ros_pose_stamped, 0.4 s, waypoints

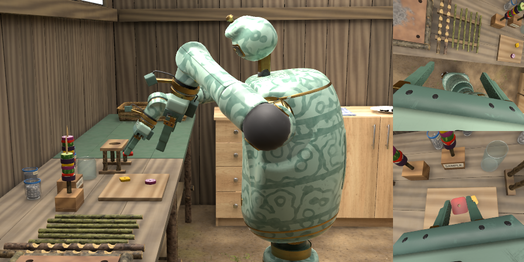R 580 -316 144, 56 14 -82, 24 -97 0, 36. L 350 285 327, 37 -23 -90, -8 -97 21, 110. Base. Camera 180 1533 586, 7 -98 -19, -100 -7 -1
right_pose: {position: {x: 0.5802, y: -0.3156, z: 0.1442}, orientation: {x: -0.946, y: -0.115, z: -0.301, w: 0.036}}
right_gripper: {position: 0.0363}
left_pose: {position: {x: 0.3496, y: 0.2853, z: 0.3266}, orientation: {x: 0.975, y: -0.021, z: 0.191, w: 0.114}}
left_gripper: {position: 0.1100}
base: {forward: 0.0000, left: 0.0000, turn_left: 0.000}

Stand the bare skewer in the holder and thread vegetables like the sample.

right_pose: {position: {x: 0.6354, y: -0.2004, z: 0.2218}, orientation: {x: -0.948, y: -0.088, z: -0.305, w: 0.032}}
right_gripper: {position: 0.0326}
left_pose: {position: {x: 0.3495, y: 0.2855, z: 0.3267}, orientation: {x: 0.975, y: -0.021, z: 0.192, w: 0.114}}
base: {forward: 0.0000, left: 0.0001, turn_left: 0.000}
